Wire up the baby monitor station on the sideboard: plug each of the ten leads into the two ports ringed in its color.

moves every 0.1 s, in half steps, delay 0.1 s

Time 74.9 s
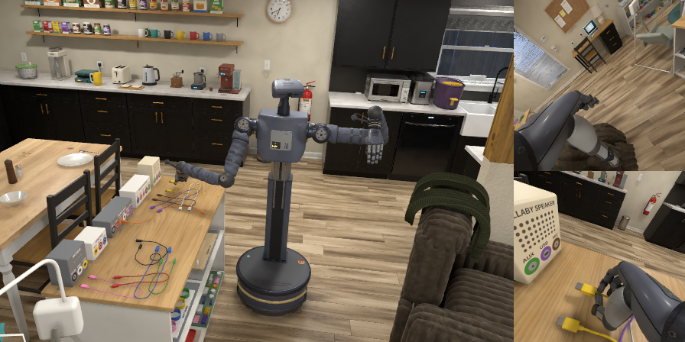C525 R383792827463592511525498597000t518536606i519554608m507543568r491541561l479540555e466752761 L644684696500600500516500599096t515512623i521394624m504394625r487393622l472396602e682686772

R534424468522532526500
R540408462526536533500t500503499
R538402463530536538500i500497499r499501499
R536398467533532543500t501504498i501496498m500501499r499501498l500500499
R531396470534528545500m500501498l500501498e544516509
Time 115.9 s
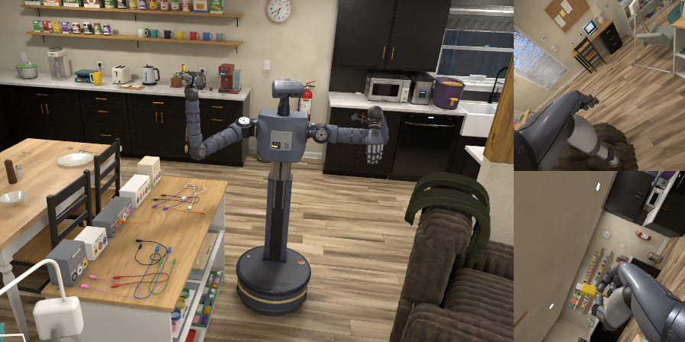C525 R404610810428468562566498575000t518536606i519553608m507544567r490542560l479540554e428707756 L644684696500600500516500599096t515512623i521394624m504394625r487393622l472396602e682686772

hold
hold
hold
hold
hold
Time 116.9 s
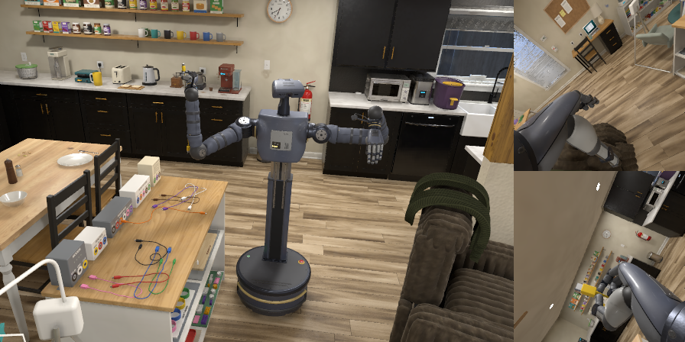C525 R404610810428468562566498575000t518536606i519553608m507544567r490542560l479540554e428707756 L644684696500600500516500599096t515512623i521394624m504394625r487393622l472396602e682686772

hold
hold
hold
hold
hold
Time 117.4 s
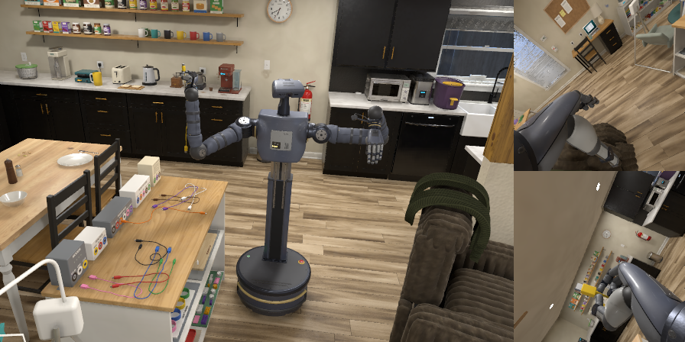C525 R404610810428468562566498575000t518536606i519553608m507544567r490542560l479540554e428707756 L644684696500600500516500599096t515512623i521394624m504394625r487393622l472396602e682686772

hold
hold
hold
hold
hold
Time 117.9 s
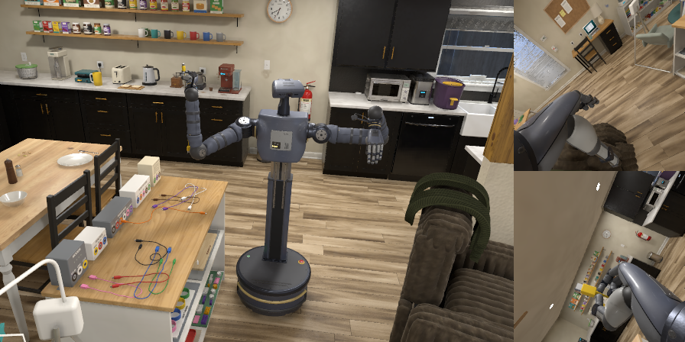C525 R404610810428468562566498575000t518536606i519553608m507544567r490542560l479540554e428707756 L644684696500600500516500599096t515512623i521394624m504394625r487393622l472396602e682686772

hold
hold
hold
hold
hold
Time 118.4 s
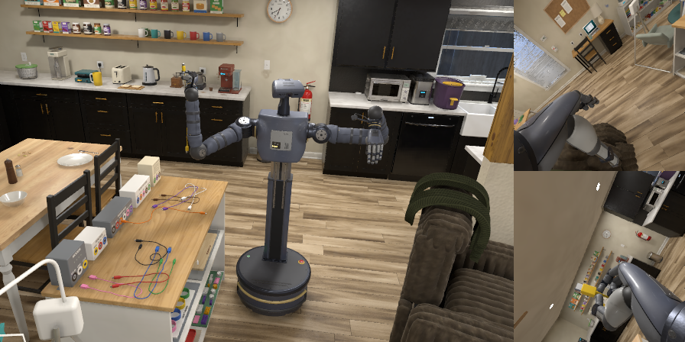C525 R404610810428468562566498575000t518536606i519553608m507544567r490542560l479540554e428707756 L644684696500600500516500599096t515512623i521394624m504394625r487393622l472396602e682686772

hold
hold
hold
B503500500
B508500500
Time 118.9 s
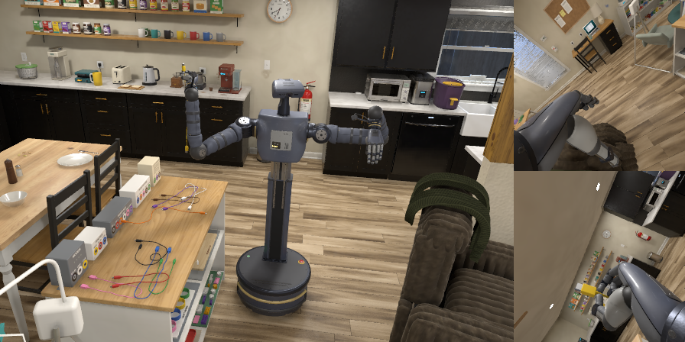C525 R404610810428468562566498575000t518536606i519553608m507544567r490542560l479540554e428707756 L644684696500600500516500599096t515512623i521394624m504394625r487393622l472396602e682686772

B515500500
B521500500
B527500500
B532500500
B538500500
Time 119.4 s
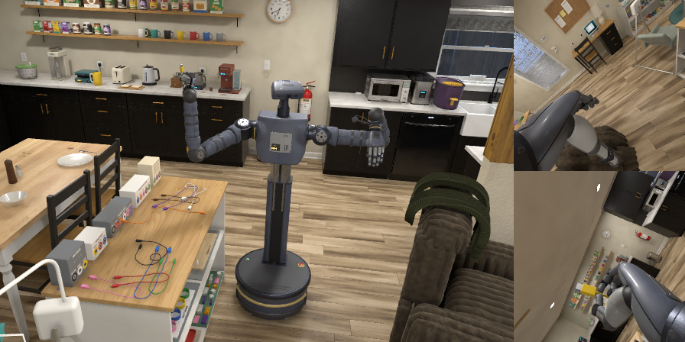C525 R402610800428468562566498575000t518536606i519553608m507544567r490542560l479540554e426707747 L642684686500600500516500599096t515512623i521394624m504394625r487393622l472396602e681686763

B543500500
B548500500
B553500499
B557500499
B561500500
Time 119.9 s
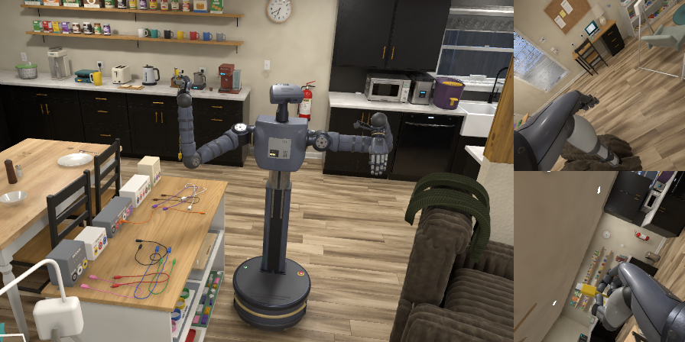C525 R398610776428468562566498575000t518536606i519553608m507544567r490542560l479540554e423707724 L638684661500600500516500599096t515512623i521394624m504394625r487393622l472396602e677686740

B565500500
B568500500
B570500500
B572500500
B573500499
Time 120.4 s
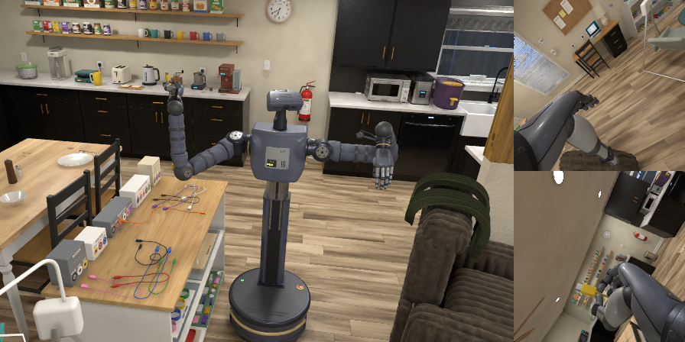C525 R392610740428468562566498575000t518536606i519553608m507544567r490542560l479540554e417707690 L633684626500600500516500599096t515512623i521394624m504394625r487393622l472396602e672686705

B574500499
B575500500
B576500500
B575500500
B574500499
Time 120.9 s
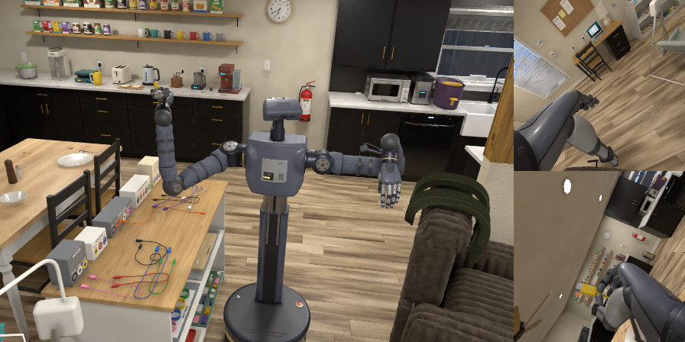C525 R386610701428468562566498575000t518536606i519553608m507544567r490542560l479540554e411707650 L626684586500600500516500599096t515512623i521394624m504394625r487393622l472396602e665686666

B572500500
B570500500
B568500500
B565500499
B562500499
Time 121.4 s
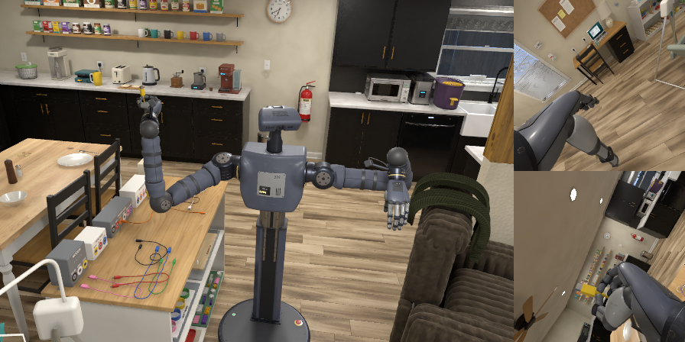C525 R380610664429468562566498575000t518536606i519553608m507544567r490542560l479540554e405707613 L620684549500600500516500599096t515512623i521394624m504394625r487393622l472396602e659686628

B558500500
B554500500
B549500500
B544500500
B539500500
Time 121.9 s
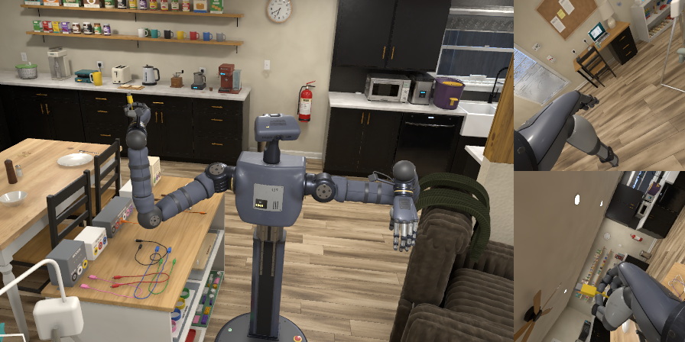C525 R375610635429468562566498575000t518536606i519553608m507544567r490542560l479540554e400707583 L615685520500600500516500599096t515512623i521394624m504394625r487393622l472396602e654686598

B534500500
B529500500
B522500500
B516500500
B510500500
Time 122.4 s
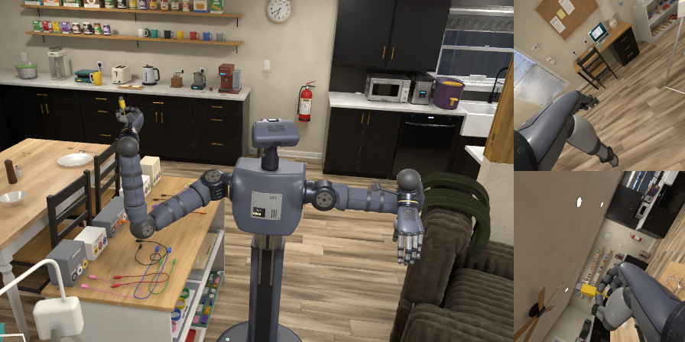C525 R373610619429468562566497575000t518536606i519553608m507544567r490542560l479540554e397707566 L613685504500600500516500599096t515512623i521394624m504394625r487393622l472396602e651686581

hold
hold
hold
hold
hold
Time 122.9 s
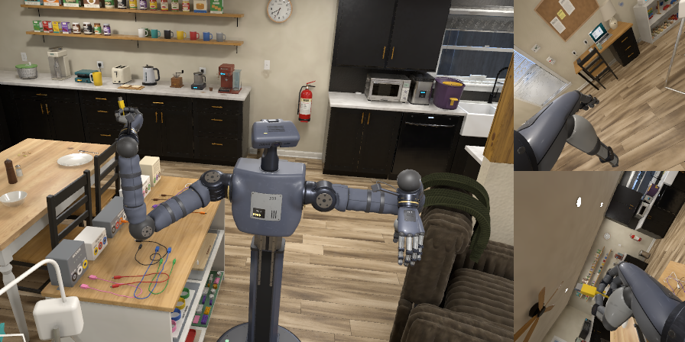C525 R373610619429468562566498575000t518536606i519553608m507544567r490542560l479540554e397707564 L613684503500600500516500599096t515512623i521394624m504394625r487393622l472396602e651686579

hold
hold
hold
hold
hold
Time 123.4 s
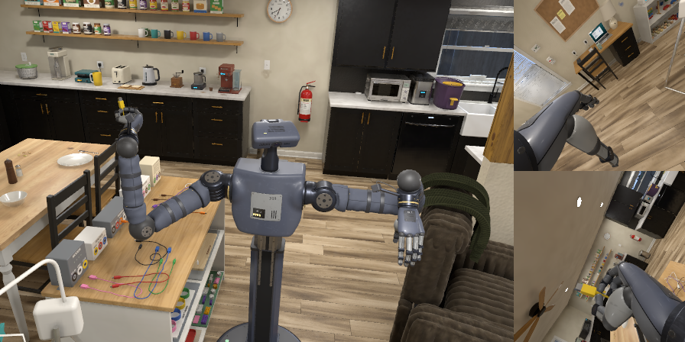C525 R373610618429468562566498575000t518536606i519553608m507544567r490542560l479540554e397707564 L613684503500600500516500599096t515512623i521394624m504394625r487393622l472396602e651686579

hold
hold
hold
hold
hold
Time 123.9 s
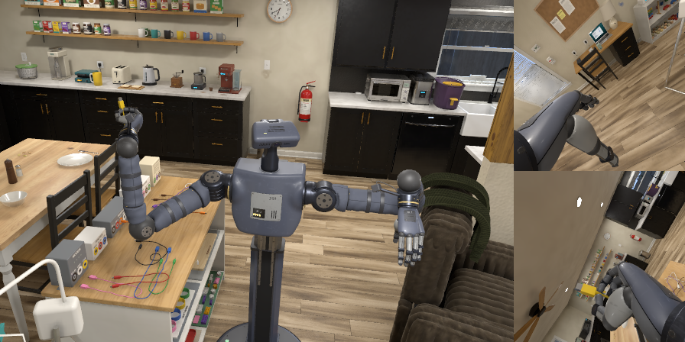C525 R373610618429468562566498575000t518536606i519553608m507544567r490542560l479540554e397707564 L613684503500600500516500599096t515512623i521394624m504394625r487393622l472396602e651686579

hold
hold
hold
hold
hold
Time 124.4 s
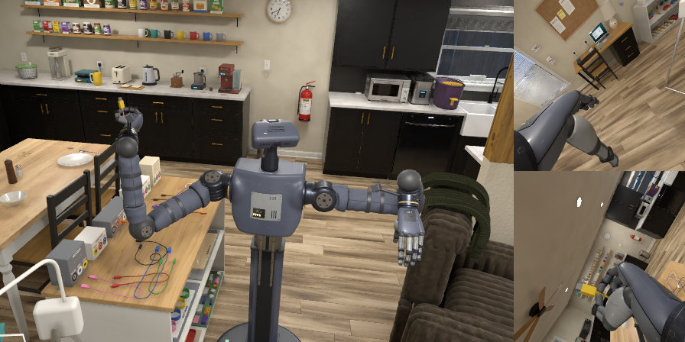C525 R373610618429468562566498575000t518536606i519553608m507544567r490542560l479540554e397707564 L613684503500600500516500599096t515512623i521394624m504394625r487393622l472396602e651686579

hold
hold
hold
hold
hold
